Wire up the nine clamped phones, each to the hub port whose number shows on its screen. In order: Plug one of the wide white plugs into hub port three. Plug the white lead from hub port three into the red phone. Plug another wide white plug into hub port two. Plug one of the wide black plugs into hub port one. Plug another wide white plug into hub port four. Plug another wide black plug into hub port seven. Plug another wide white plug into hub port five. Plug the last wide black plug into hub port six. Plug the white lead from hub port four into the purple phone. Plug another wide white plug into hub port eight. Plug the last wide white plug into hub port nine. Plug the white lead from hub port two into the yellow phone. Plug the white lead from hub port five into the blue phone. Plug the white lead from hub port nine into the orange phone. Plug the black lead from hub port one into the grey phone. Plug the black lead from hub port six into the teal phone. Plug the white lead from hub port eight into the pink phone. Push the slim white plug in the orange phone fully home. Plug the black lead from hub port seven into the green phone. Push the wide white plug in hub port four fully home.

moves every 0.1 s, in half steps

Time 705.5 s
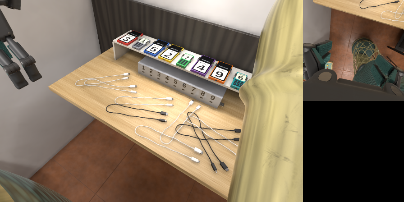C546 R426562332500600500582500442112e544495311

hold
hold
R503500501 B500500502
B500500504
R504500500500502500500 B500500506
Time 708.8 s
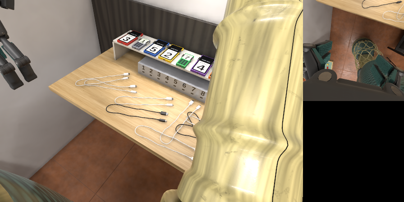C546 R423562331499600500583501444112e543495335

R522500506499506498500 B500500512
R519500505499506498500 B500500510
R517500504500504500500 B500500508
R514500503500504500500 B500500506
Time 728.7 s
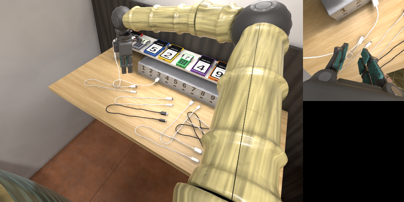C546 R478628424501600501522501402039e563538348

R516574461498524501500
R510548477498514501500
R504526488
R502512495
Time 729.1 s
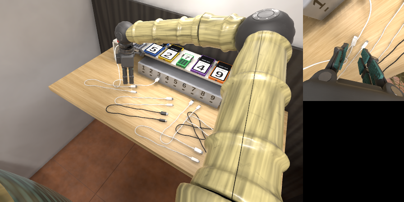C546 R480637420500600500513500401039e567542347

R501504497500502500500
hold
R500498500500500500500
hold
hold
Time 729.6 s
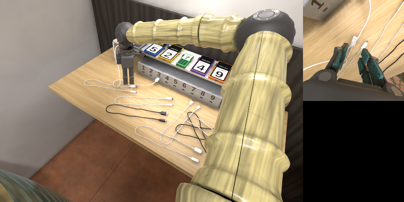C546 R480638420500600500512500401039e567542347

R501506502500514500467
R501510502500530500500
R503516503500546500500
R506518504500556500500
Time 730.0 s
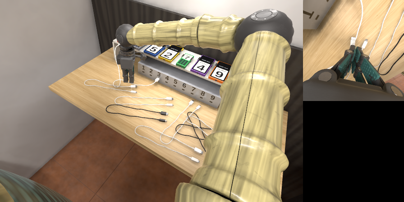C546 R480640420500600500486500401003e567542347

R506520504500560500500
R506522504500554500500
R503526501500538500500
R500530500500518500537
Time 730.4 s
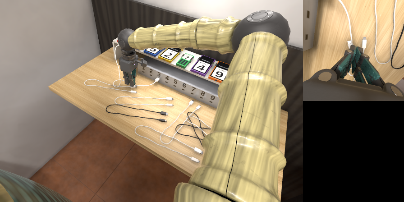C546 R482646421500600500454500411003e566543348

R498524501500500500500
R498514501500488500500
R497504499500482500500
R497504499500478500500
